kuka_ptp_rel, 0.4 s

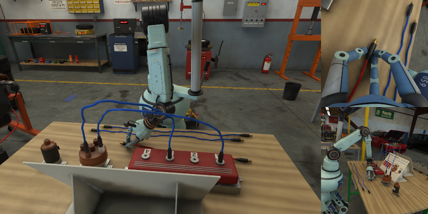R joints -35 39 118 -57 52 -116, 356 85 17, 14 -64 -76, -94 -33 11, 12, tips 0 -28 147, 7 3 148, -6 3 148. Torso joints 271. Base. Camera 900 594 555, -76 -48 -44, -53 85 -1

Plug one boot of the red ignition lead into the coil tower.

PTP_REL {A1 0.01, A2 0.46, A3 -0.09, A4 -0.25, A5 -0.20, A6 0.40}
GRIP(0.0)
SET_thumb({thumb_x 0.0, thumb_y 6.8, thumb_z -3.2})
SET_index({index_x -9.6, index_y -5.4, index_z -6.7})
SET_middle({middle_x 9.1, middle_y -5.3, middle_z -6.5})
